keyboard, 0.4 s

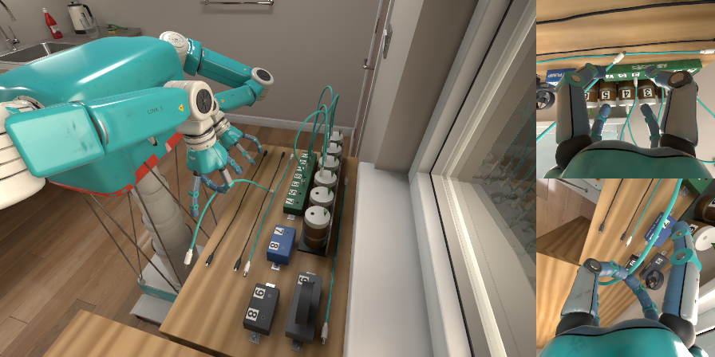R -128 412 437, 10 99 -4, 84 -10 -53, 0, tips 0 -6 112, 77 0 122, 0 8 111, -75 0 122. L -81 535 717, 59 78 -19, -26 41 87, 72, tips 0 42 123, 42 0 123, 0 -43 123, -43 0 123. Base. Camera 672, -2 66 75, 100 4 0

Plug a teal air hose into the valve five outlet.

R> d17 r75 w35 i1 j2 x1
